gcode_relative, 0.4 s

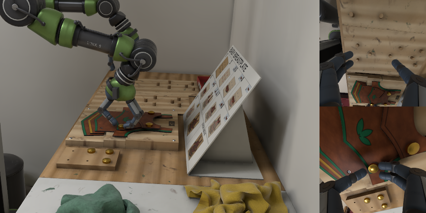R 418 -207 12, 2 0 -100, 95 -31 2, 24, tips 0 -21 129, 12 20 130, -12 20 131. L 419 166 103, -1 -1 -100, 100 -8 -1, 89, tips 0 53 145, 12 -52 147, -12 -53 146. Base. Camera 465 -1261 453, 6 94 -33, 100 -5 4

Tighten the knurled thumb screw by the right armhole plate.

T1 G91 G1 X0.6 Y-1.0 Z0.3 A0.1 B1.2 C48.3 S23.2
T2 G91 G1 X-0.3 Y0.1 Z0.1 A0.0 B0.0 C0.0 S89.0
